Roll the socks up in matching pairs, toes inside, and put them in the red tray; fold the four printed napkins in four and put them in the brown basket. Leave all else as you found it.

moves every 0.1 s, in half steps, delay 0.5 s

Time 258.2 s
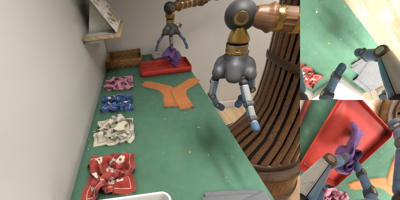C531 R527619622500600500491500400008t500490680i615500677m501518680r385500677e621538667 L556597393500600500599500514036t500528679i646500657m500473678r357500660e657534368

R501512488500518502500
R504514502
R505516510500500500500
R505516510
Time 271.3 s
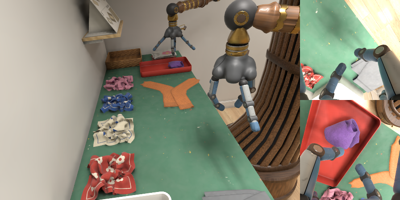C531 R531620612499600500479500402045t500468679i644500659m500532679r354500657e619538666 L556597393500600500599500514036t500528679i646500657m500473678r357500660e657534368

R511516451500514500500 L477520561500488500500
R513518441500516500500 L474526574500488500500
R511518443500516500500 L474526572500488500500
R513518443500516500500 L474524572500486502500
R515516443500516500500 L474522572500486502500e456528529
R513516443500516500500 L476524571500488500500
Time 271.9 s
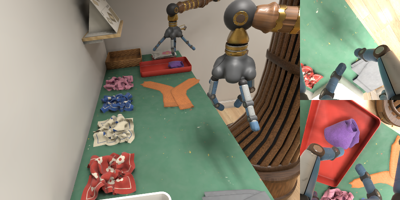C531 R531621608500600500476500403045t500468679i644500659m500532679r354500657e619541664 L554599397500600500599500517036t500528679i646500657m500473678r357500660e653538370

R513518443500514500500 L476524571500488500500
R513520443500514500500 L474524572500488502500
R513518443500516500500 L474524572500488502500
R513516443500516500500 L474524572500488502500
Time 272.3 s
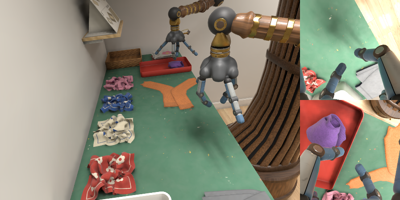C531 R533626596500600500464500407045t500468679i644500659m500532679r354500657e617548656 L548605413500600500596500527036t500528679i646500657m500473678r357500660e644545377

R513516443500516502500 L474524572500488502500e456524541
R513518443500516502500 L474524572500486502500e456522541
R513518447500514500500 L474524570500486502500e458522542
R514516457500512500500 L473524562500490502500
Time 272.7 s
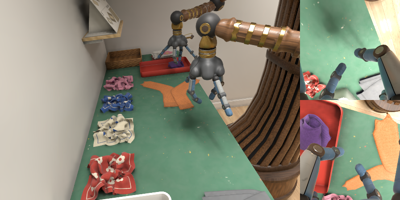C531 R536630583500600500453500412045t500468679i644500659m500532679r354500657e616555648 L542610429501600500593499536036t500528679i646500657m500473678r357500660e634552386

R512516469498508500500 L473522550500492502500
R511516475498506500500 L473520546500490502500
R511514477500504502500 L473520546500490502500
R511514475500504502500 L471520548500490502500
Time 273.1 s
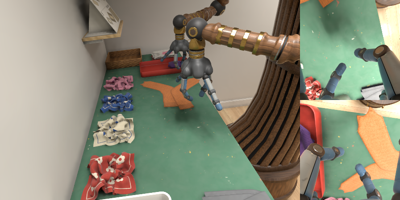C531 R538634570500600500442500418045t500468679i644500659m500532679r354500657e615561639 L536616444501600500589499546036t500528679i646500657m500473678r357500660e625557395

R511514475500506500500 L471520546500492502500e460502530
R513514475500506500500 L471520546500492502500e462500530
R513514475500506500500 L470520544500490502500e464500532
R511514475500506500500 L473520546500490502500e464500534
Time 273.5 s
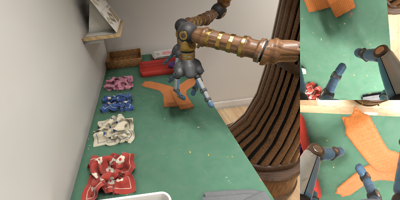C531 R540638563500600500437500422045t500468679i644500659m500532679r354500657e616564635 L529621456501600500585499553036t500528679i646500657m500473678r357500660e617560403

R511514475500506500500 L473520546500490502500e464500534
R511514475500506500500 L471520546500492502500e464498534
R511516477500506502500 L471522546502492502500e464496534
R511516475500504502500 L471520546502490502500e464494536
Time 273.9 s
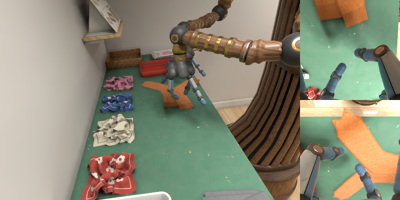C531 R542641558500600500434500425045t500468679i644500659m500532679r354500657e617567630 L522626466501600500581499559036t500528679i646500657m500473678r357500660e608560411

R511512477500504500500 L474518544500490502500e466494534
R507506486 L486510527
L496502508
hold
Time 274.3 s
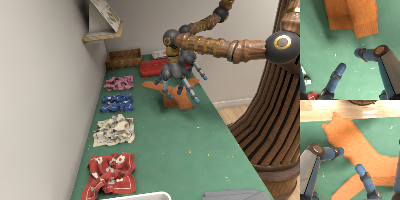C531 R544645552500600500430500428045t500468679i644500659m500532679r354500657e617569626 L515631476501600499576500565036t500528679i646500657m500473678r357500660e600560419

hold
hold
R502500500
R502504500
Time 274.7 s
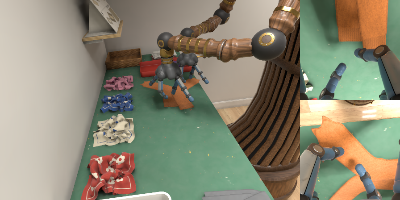C531 R545647549500600500429500430045t500468679i644500659m500532679r354500657e618570623 L511635484501600499573500569036t500528679i646500657m500473678r357500660e595559424

R502510502
R502514504
R502514504
R502514502
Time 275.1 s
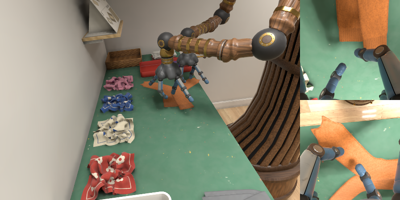C531 R545647548500600500429500430045t500468679i644500659m500532679r354500657e618570623 L511635484500600500573500569036t500528679i646500657m500473678r357500660e596559423

R502514502
R502514502
R502510502
R502504500
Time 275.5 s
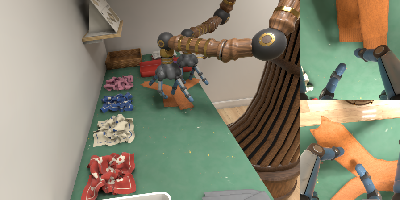C531 R545650549500600500429500430045t500468679i644500659m500532679r354500657e618571623 L511635484500600500573500569036t500528679i646500657m500473678r357500660e596559423

R502504500
R502504500
R502504500
R502504500
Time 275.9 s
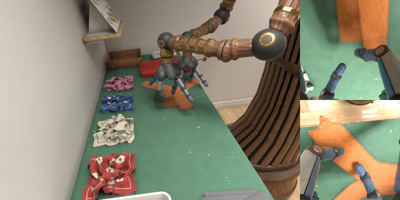C531 R545653549500600500429500430045t500468679i644500659m500532679r354500657e618571623 L511635484500600500573500569036t500528679i646500657m500473678r357500660e596559423

hold
hold
R508502504m500499500
R513502509
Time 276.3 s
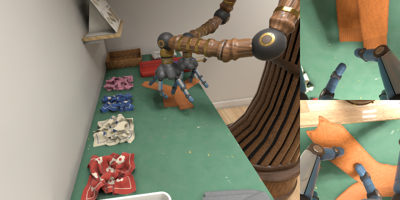C531 R545654549500600500429500430045t500468679i644500659m500532679r354500657e618571623 L511635484500600500573500569036t500528679i646500657m500473678r357500660e596559423

R515502511500502500500
R515502511
R515502511
R517502511
R515502511
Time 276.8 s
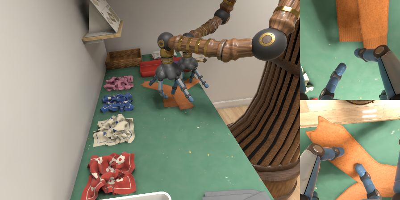C531 R546655550500600500429500430044t500469679i644500659m500532679r354500657e619570624 L511635483500600500573500569036t500528679i646500657m500473678r357500660e596559423

R515502511t500498501
R515502511
R515502511
R515502511t500497501
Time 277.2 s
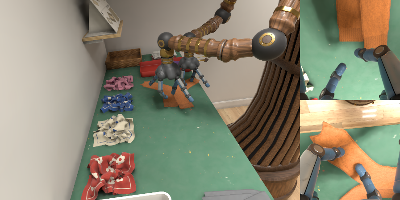C531 R548655552499600500428500430043t500469678i644500659m500532679r354500657e621570627 L511635483500600500573500569036t500528679i646500657m500473678r357500660e596559423

R515500511
R511490509
R504480504m501498500
R502474500t500499500m500499500
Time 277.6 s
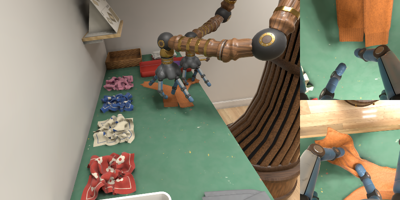C531 R551655554499600500428500431043t500469679i644500659m500532679r354500657e622569629 L511635483500600500573500569036t500528679i646500657m500473678r357500660e596559423

R502472500t500501500m500501500
R502472500m500501500
R502474500
R502482500
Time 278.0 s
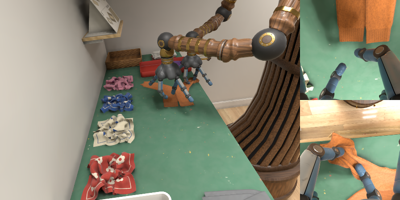C531 R553653556500600500428500430045t500467679i644500659m500531679r354500657e623568632 L511635484500600500573500569036t500528679i646500657m500473678r357500660e596559423

R502494500
hold
hold
hold
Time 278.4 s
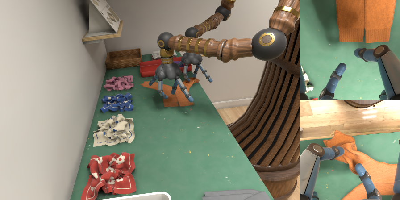C531 R553647555500600500428500431044t500468679i644500659m500531679r354500657e623567633 L511635484500600500573500569036t500528679i646500657m500473678r357500660e596559423

hold
hold
R502498498
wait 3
R466492502500502500500t500502499i502500498m500499499 L494504508
R430482506500504500500t500509496i500500499m500489495r503500503 L487512519502500500500
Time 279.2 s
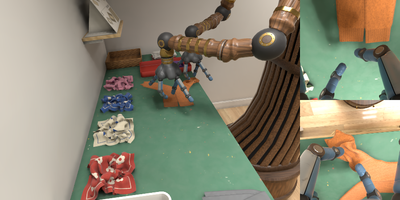C531 R553646556500600500428500431044t500468679i644500659m500531679r354500657e622567633 L511635484500600500573500569036t500528679i646500657m500473678r357500660e596559423

R418480507500506500500t500503500i502500498m500498500r500500501 L483514523
R418482507500506502500t500505498i502500498m500493497r501500501 L483514521
R420480507500506502500t500513493i501500499m500481490r503500503 L485512521502500500500
R422480506500506502500t500500501i504500496m500501500r499500499 L487510521
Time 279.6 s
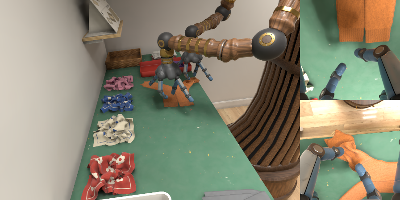C531 R550645556500600500428500431044t500468679i644500659m500531679r354500657e621567632 L510635484500600500573500569036t500528679i646500657m500473678r357500660e595559424

R426490506500506502500t500506498i502500498m500492497r501500500 L495510512
R432500504t500492505i506500495m500512507r497500497 L500508504
R434504502500502502500t500501499i504500496m500498500r501500500 L502506500
R434506502500502502500t500493503i505500496m500509505r497500498 L504506500500500500500
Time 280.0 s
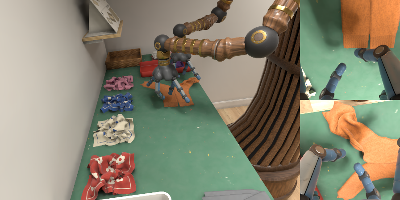C531 R532641557501600500425501434023t500478675i641500662m500520674r356500660e610567625 L506639489502600501573498569036t500528679i646500657m500473678r357500660e590557429

R434506502t500496502i505500496 L504506500
R434506502500504502500i503500497 L502506498
R434506504i503500497 L502506498
R434506504500502502500e441466479 L502506500
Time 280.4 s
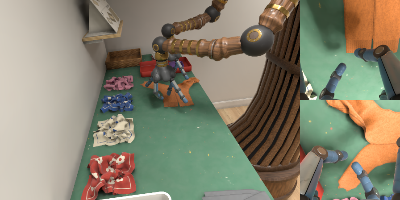C531 R516641558502600500423502436026t500477677i642500661m500522676r356500659e598564621 L505641491501600501573498569036t500528679i646500657m500473678r357500660e589557430

R434504504500502504500e439464477 L502506500
R434504502500504502500 L502506500
R434504502 L504506498
R434504504500502502500 L504506498
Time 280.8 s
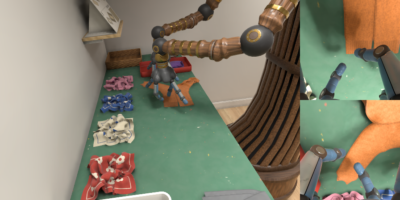C531 R501643559502600501421502438035t500473679i645500659m500527679r355500658e585558617 L505643491502600501573498569036t500528679i646500657m500473678r357500660e589557431

R436504504 L502506498
R440504501500502502500 L502506500
R464500500
R490498501
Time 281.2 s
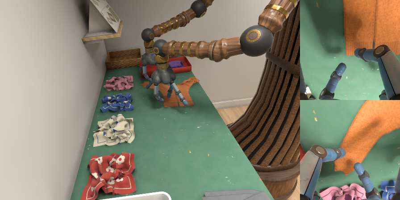C531 R486645560503600501420503440035t500473679i646500658m500527679r355500658e572551610 L505644491502600501573498569036t500528679i646500657m500473678r357500660e589558432

hold
hold
hold
hold
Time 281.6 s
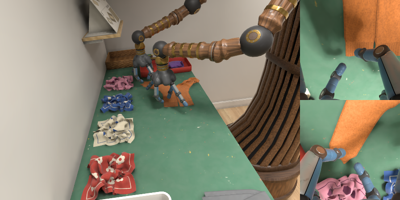C531 R473646560503600501419503441035t500473679i646500658m500527679r355500658e562544601 L505646491502600501573498569036t500528679i646500657m500473678r357500660e589558432

L500500498
hold
L502498498
hold
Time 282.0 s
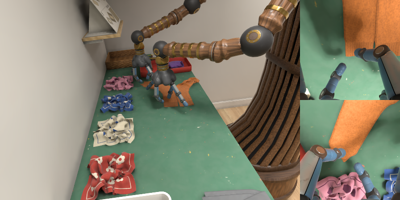C531 R473646560502600501419502441035t500473679i646500658m500527679r355500658e563544602 L505646491502600501573498569036t500528679i646500657m500473678r357500660e590558432

hold
hold
R504506500 L502508500
R502514500 L502516500e490494505
R502518500502500500500 L504518500502500500500
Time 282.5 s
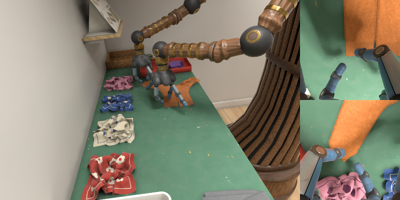C531 R473646560502600501419502441035t500473679i646500658m500527679r355500658e563544602 L505646491502600501573498569036t500528679i646500657m500473678r357500660e589558432

R502518502 L502518498
R504518500 L504520500502500498500
R504516498500500500500 L502518500
R504512500 L502512500
R502506500 L502506498
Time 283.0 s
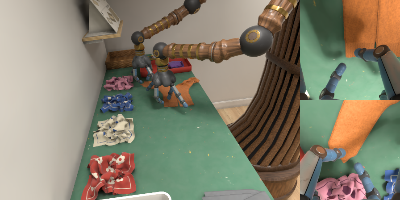C531 R473648560502600501419502441035t500473679i646500658m500527679r355500658e562544600 L505648491502600501573498569036t500528679i646500657m500473678r357500660e589558432

R504504500 L502504498
R504504500 L502504500
R504504500 L504504500
R504502500 L502504500
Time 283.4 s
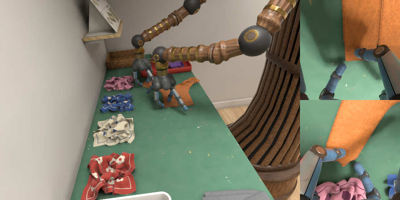C531 R473653560503600502419503441035t500473679i646500658m500527679r355500658e562544597 L505653491503600502573496569036t500528679i646500657m500473678r357500660e589558434

R504500502 L502502500
hold
hold
R504500502t500503500m500497500 L504500502t500497500m500502501r497500497
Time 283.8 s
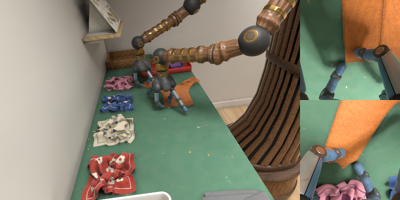C531 R473654560502600502419503441035t500473679i646500658m500527679r355500658e562544596 L505654491503600502573496569036t500528679i646500657m500473678r357500660e589558434

R506500504t500505500m500495500 Lt500495500m500504501
R508500504t500505500 L506500504t500495500
R508500504t500505500m500494500 L508502506t500495500m501506500
R508500504t500505500m500494500 L508502506t500495500m501507499
R508500504t500505500m500494500 L508502506t500495500m500507499
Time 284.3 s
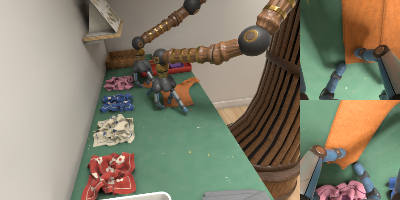C531 R473655560502600502419503441034t500473679i646500658m500527679r355500658e562544596 L505655491503600502573496569035t500527679i646500657m500473679r357500660e589558435

R508500504t500506500m500494500 L508502506t500494499m500507499
R508500504t500506499m500493499 L508502504t500494500m500506500
R508500504t500506499m500493499 L506502502t500495500m500505500
R508502504t500506500m500493499 L506502504t500495500m500505500
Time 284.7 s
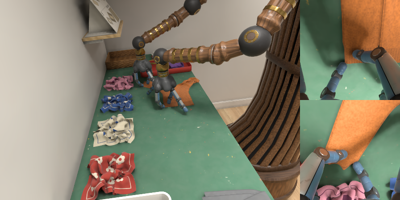C531 R474655561502600502419503441023t500480679i646500658m500522680r355500658e563545597 L506655492502600502573497569024t500521679i646500657m500477680r358500661e589559435

R508500502m500494499 L506502504t500494499m500506499
R508500502t500505500m500494500 L506502502t500494500m500506500
R506500502t500505500m500495500 L506502502t500495500m500506500
R506500502t500505500m500494502 L504502502t500500499m500506500
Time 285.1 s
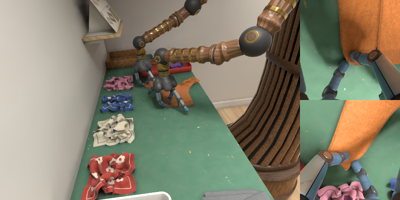C531 R475655562502600502419503441009t500487679i646500658m500515679r355500658e564546598 L507655493503600502573496568011t500514679i646500657m500484679r358500661e590559435

Rt500507500m500492500 Lt500500499m500509500
Rt500509498m500488495r500500499 Lt500486493i498500502m500518489r498500498
Rt500521487i494500505m500471482r503500502 L506504502t500474485i495500505m500531475r501500501
Rt500532477i492500506m500455467r506500505 Lt500465476i492500507m500542460r505500504
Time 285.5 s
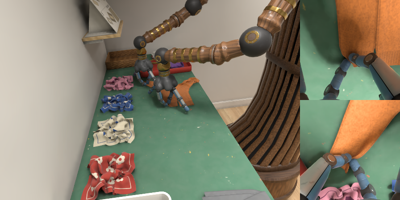C531 R476655562502600502419503441000t500492679i646500658m500510680r355500658e564546600 L507654493503600503573496568000t500509680i646500657m500489680r358500661e590559435

Rt500535474i492500506m500450461r507500505 Li492500507m500545460r507500505
Rt500534475i492500506r506500504 Li492500506m501546461r508500506
Ri492500506r504500503 Li491500506r508500506
Ri492500505r501500500 Li493500505r508500505
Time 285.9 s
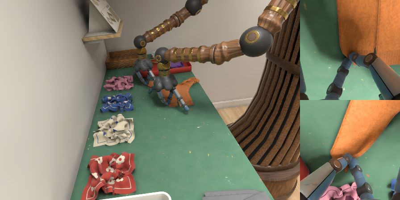C531 R476654562502600502419503441000t500494682i645500658m500507682r358500662e565546600 L507654493502600502573497568000t500508680i644500659m500490682r360500662e590559435

Ri492500505r499500499 Li492500505r504500503
Ri492500505 Li492500505
R504504502i492500505 Li495500503r502500501
R504500502i491500505r496500497 L504500498i495500502r500500499
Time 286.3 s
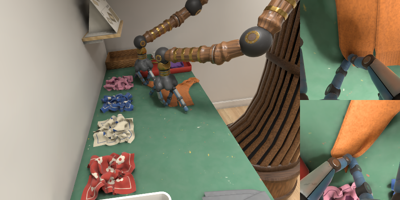C531 R476654562502600501419502441000t500494681i634500667m500506682r372500671e565546600 L507654494502600502573497568000t500506679i633500668m499488681r368500669e590559435

R504496502i492500504e490490497 L504496498i497500502
R504490502i494500503 L504492498i496500502
R504486500 L504488500i496500502
R504486498i498500501 L506488500i498500500
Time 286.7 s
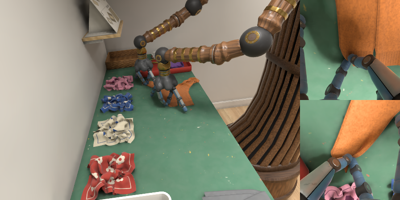C531 R476654562502600501419502441000t500494681i624500673m500506682r375500674e565546600 L507654494502600502573497568000t500506679i625500673m499488681r372500672e590559435

R504486500 L506488502t500475481i498500500
R502484500500502500500r494500496 L504488504500504498500i497500501
R502480498 L500482500500506500500e486488495
R502478498498502502500 L498478498500506502500i497500501
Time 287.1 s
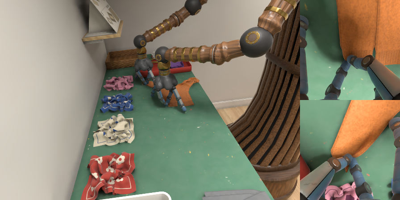C531 R476653563502600502419503441000t500494681i616500677m500506682r377500675e565546602 L507653493502600502573498569000t500502676i620500676m496487682r377500675e591560434

R504480498498504502500 L500480498498508502500
R504480498498504502500 L500480500498508502500
R502480498498502502500 L498480500498506500500
R504486500498502502500 L500486498500504500500
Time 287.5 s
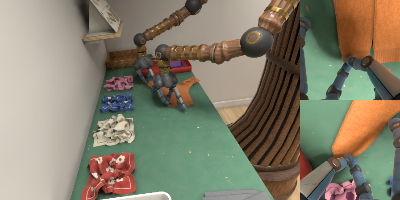C531 R476650562502600502419503442000t500494681i616500677m500506682r377500675e565546603 L507650494502600501574498567000t500500676i617500676m493488681r377500675e590559433

Rt500499498i513500493m500500497r487500491 L502494500500502500500
Ri520500489m500501497r483500488
R502498498t500499498i522500486r483500487
Rt500503497i515500490m500496495r487500490 L502498498
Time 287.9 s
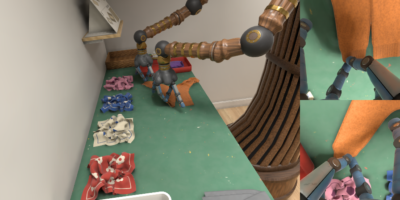C531 R476645562500600500418500443000t500494681i616500677m500506682r377500674e567547607 L507646494500600500578500563000t500500676i615500677m493488681r377500675e589558432

Ri505500496m500495497r493500494
Rt500503498i498500501m500494496r497500497
Ri498500501r501500500
Ri502500498r505500504
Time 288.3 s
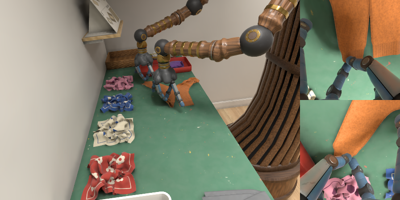C531 R476645562500600500417500444000t500492680i634500667m500509681r365500667e567547607 L507645494501600500578500562000t500500676i615500677m493488681r377500675e589558432

Ri505500496m500495497r507500505
Rr507500505
hold
hold
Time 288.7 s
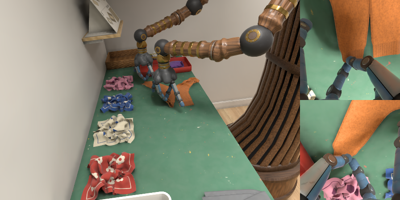C531 R476645562500600500417500444000t500493678i633500668m500508679r360500663e567547607 L507645494501600500578500562000t500500676i615500677m493488681r377500675e589558432

Ri504500497
Rm500495497
Rt500502498
hold
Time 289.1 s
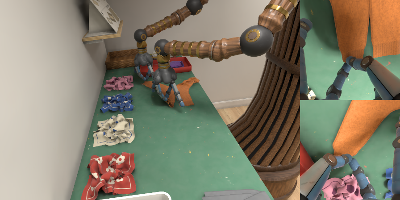C531 R476645562500600500417500444000t500493678i634500667m500509679r368500668e567547607 L507645494501600500578500562000t500500676i615500677m493488681r377500675e589558432

hold
Rt500502499
Rm500496498
hold
Rt500502499
hold
hold
hold
hold
hold
hold
hold
hold
hold
hold
hold
hold
Rt500501499
hold
hold
Rt500502499
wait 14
Rm500497498
Ri503500498
R502500500502504500500t500496500i504500497m500502499r498500499
R502502500502508500500t500484502i505500496m500515501r492500494
R502502500500510498500t500476501i506500495m500526501r488500491
R502500498500510498500t500478500i505500495m500525501r489500491
R502500498500510500500i505500495m500515500
R502502500502510500500t500496500i504500496
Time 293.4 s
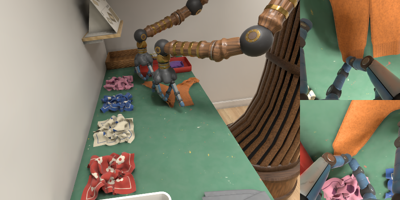C531 R476645562500600500417500444000t500492678i637500665m500509679r368500668e567547607 L507645494501600500578500562000t500500676i615500677m493488681r377500675e589558432

R502502500502510498500i503500497m500501500
R502500500500510498500i503500497
R502500500500510500500t500501500m500499500
R504502500502510500500i506500494
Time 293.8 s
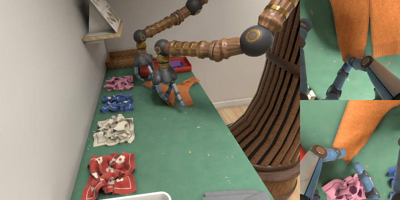C531 R476646562501600500413501451045t500467679i642500661m500532679r356500659e567547605 L507645494501600500578500562000t500500676i615500677m493488681r377500675e589558432

R502502500502512498500i507500494
R502502500500510498500
R502508498500506500500t500501500i503500497m500499500
R502516500i503500497
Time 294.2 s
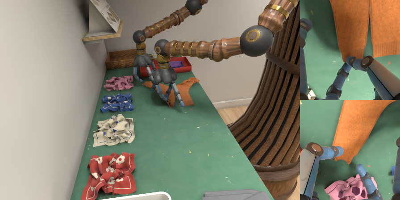C531 R476646562502600501409502458049t500466679i639500663m500534679r354500657e566547604 L507645494501600500578500562000t500500676i615500677m493488681r377500675e589558432

R504520500
R504522500
R504516500i505500496
R504508500
